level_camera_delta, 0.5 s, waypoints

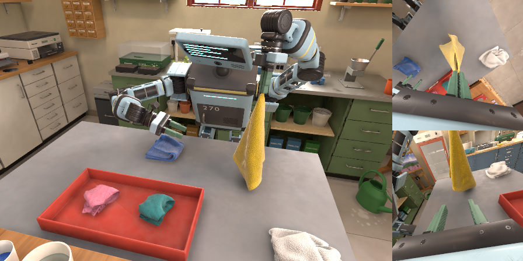R -50 508 858, 93 31 -20, -21 0 -98, 50. L 233 283 770, -6 99 -16, 39 -12 -91, 3. Base. Camera 1476, 1 50 86, 100 -2 0

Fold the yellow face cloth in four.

R500500500500500502500 L500500500499500500498 B500500500
